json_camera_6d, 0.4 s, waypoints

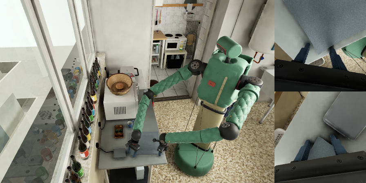R -54 568 1504, -22 91 35, -80 -37 47, 57. L 225 559 1522, -2 79 61, 62 -47 63, 57. Camera 1379, 1 -80 -61
{"right": {"position": [-0.054, 0.568, 1.504], "rotation": [-0.557, 0.183, -0.810, -0.802, -0.373, 0.467], "gripper": 0.057}, "left": {"position": [0.225, 0.559, 1.522], "rotation": [-0.784, -0.388, 0.485, 0.621, -0.469, 0.628], "gripper": 0.057}}

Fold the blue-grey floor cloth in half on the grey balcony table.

{"right": {"position": [-0.054, 0.569, 1.504], "rotation": [-0.556, 0.183, -0.811, -0.803, -0.370, 0.467], "gripper": 0.042}, "left": {"position": [0.226, 0.560, 1.522], "rotation": [-0.784, -0.388, 0.485, 0.621, -0.469, 0.628], "gripper": 0.042}}
